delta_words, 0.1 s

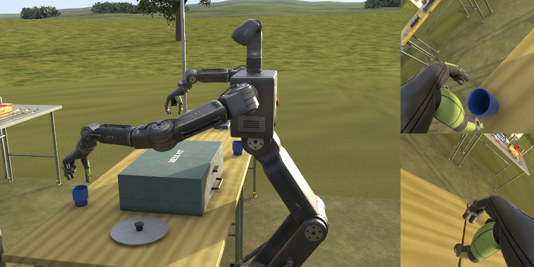R -151 425 2198, 0 100 0, -91 0 41, 49, tips 15 15 124, 24 79 125, 6 79 125, -10 40 66, -21 39 59. L -491 551 1521, 0 100 0, 89 0 -46, 76, tips 15 -1 124, 24 -92 126, 6 -93 125, -10 -40 66, -21 -39 60. Base. Camera 668, 0 24 97, 100 2 0

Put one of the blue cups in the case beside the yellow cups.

R right 0 close 1t500500500i500500500m500500500r500500500l500500500 L left 2 down 16 ccw 1 close 1t500500500i500500500m500500500r500500500l501500499
